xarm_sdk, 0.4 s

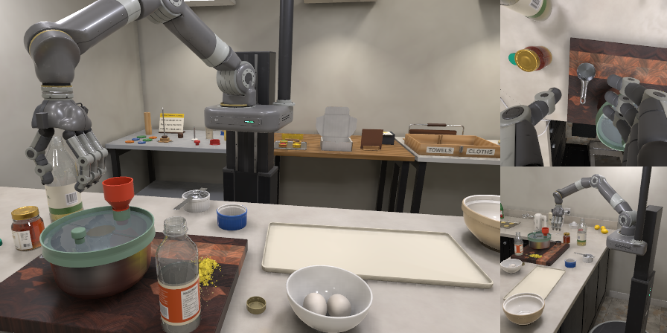R 735 -139 204, 2 -3 -100, -24 97 -3, 74, tips 0 -50 176, 30 47 178, 0 47 178, -30 48 178. Base. Camera 1283 506 445, -90 -33 -28, -35 94 0
arm.set_servo_cartesian([735.2, -139.4, 204.4, -178.2, 0.9, -166.2])
arm.set_gripper_position(415)
arm.move_thumb(0.0, -50.2, 175.9)
arm.move_index(30.3, 47.1, 178.0)
arm.move_middle(0.0, 47.4, 178.0)
arm.move_ring(-30.3, 47.7, 178.0)
base.move(0.0, 0.0, 0.0)

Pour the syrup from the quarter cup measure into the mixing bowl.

arm.set_servo_cartesian([737.2, -141.7, 166.1, -179.4, -7.0, -139.7])
arm.set_gripper_position(416)
arm.move_thumb(0.0, -50.4, 175.8)
arm.move_index(30.3, 47.4, 178.0)
arm.move_middle(0.0, 47.7, 178.1)
arm.move_ring(-30.3, 48.0, 178.0)
